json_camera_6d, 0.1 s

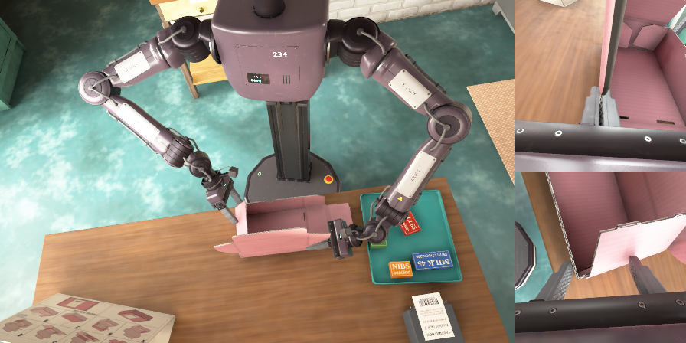R -66 129 1223, 52 73 45, -18 61 -78, 75. L 167 233 1171, -85 30 43, -10 -90 42, 2. Base. Camera 1207, -12 -47 -88
{"right": {"position": [-0.066, 0.129, 1.223], "rotation": [0.837, -0.323, -0.441, -0.175, 0.606, -0.776], "gripper": 0.075}, "left": {"position": [0.167, 0.233, 1.171], "rotation": [-0.511, -0.317, -0.799, -0.105, -0.900, 0.423], "gripper": 0.002}, "base": [0.000, 0.000, 0.000]}

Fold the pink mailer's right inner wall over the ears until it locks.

{"right": {"position": [-0.047, 0.136, 1.221], "rotation": [0.887, -0.301, -0.349, -0.092, 0.627, -0.774], "gripper": 0.076}, "left": {"position": [0.164, 0.230, 1.173], "rotation": [-0.514, -0.340, -0.787, -0.096, -0.889, 0.447], "gripper": 0.000}, "base": [0.000, 0.000, 0.000]}
